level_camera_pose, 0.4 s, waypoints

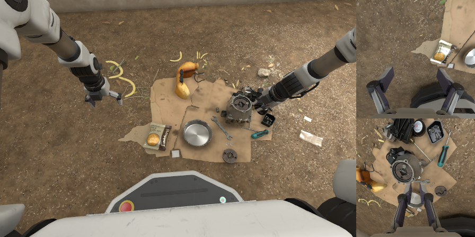R 349 677 447, -14 96 23, 46 27 -85, 19. L -288 630 422, 0 100 0, 100 0 8, 96. Camera 902, 0 87 49, 100 0 0
R587669362486596523546527415019 L428658355500600500600500508096

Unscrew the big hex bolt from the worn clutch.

R584677378498600502509502400019 L428658356500600500600500508096
